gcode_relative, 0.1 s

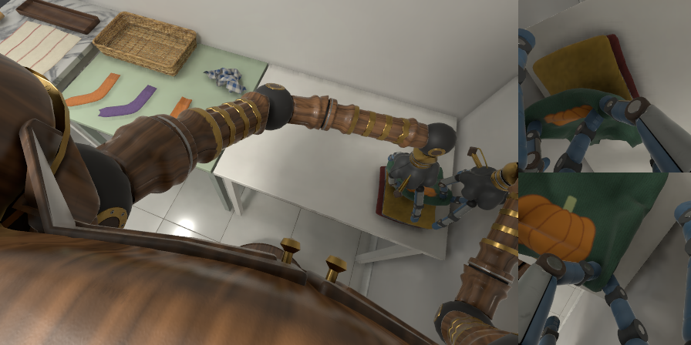R 569 -484 165, 3 6 -100, -27 -96 -6, 0, tips 0 -19 176, 116 0 177, 3 0 178, -116 0 177. L 556 -328 164, 2 -22 -97, -44 87 -21, 0, tips 0 4 178, 116 0 177, -2 -15 177, -116 0 177. Base. Camera 93 18 955, 38 16 -91, 37 -93 0

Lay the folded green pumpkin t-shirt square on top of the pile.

T1 G91 G1 X-1.5 Y-0.4 Z-1.2 A0.0 B0.0 C0.0 S0.0
T2 G91 G1 X-1.3 Y0.2 Z-0.6 A0.0 B0.0 C0.0 S0.6
